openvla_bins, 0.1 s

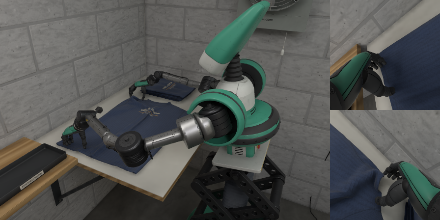R -187 -89 1727, -26 82 50, -94 -33 5, 68, tips 15 5 125, 21 88 125, 4 88 125, -13 89 122, -27 87 110. L -420 161 1250, -1 86 50, 88 25 -40, 69, tips 15 -5 124, 21 -89 125, 4 -88 125, -13 -89 122, -27 -88 109. Base. Camera 1563, 1 -88 -47

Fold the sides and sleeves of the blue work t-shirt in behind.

128 129 129 128 128 128 181 128 128 128 128 128 128 128 128 128 128 128 128 128 128 128 128 128 128 128 128 128 182 128 128 128 128 128 128 128 128 128 128 128 128 128 128 128 128 128 128
